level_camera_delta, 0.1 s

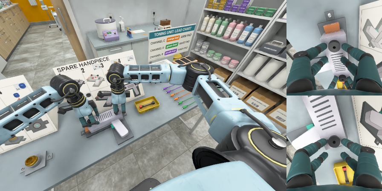R -125 460 345, -9 100 -2, -18 0 98, 31, tips 19 -24 131, 19 23 131, -19 23 131, -19 -23 131. L -245 457 280, 9 100 3, -29 0 96, 31, tips 18 23 131, 19 -24 131, -19 -23 131, -19 24 131. Base. Camera 535, 0 72 70, 100 0 0

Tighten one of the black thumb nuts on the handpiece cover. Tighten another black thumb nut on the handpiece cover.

R495501509500438500499t500500500i500501500m500499500r500500500 L495500508500439501499t500500500i500500500m500500500r500500499 B500500500
